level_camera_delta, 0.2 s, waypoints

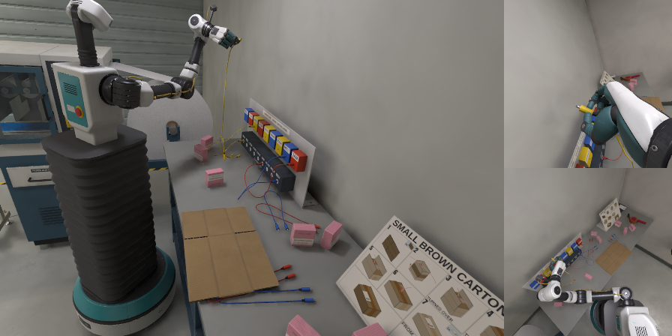R -52 106 1421, 86 49 16, 28 -20 -94, 0, tips 17 37 105, 19 57 108, 7 43 65, -9 41 59, -21 38 54. Base. Camera 764, 4 47 88, 100 -9 0

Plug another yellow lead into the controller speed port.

R488455495496502498500t504524483i506475479m500500500r500499500l501501500 B500500500
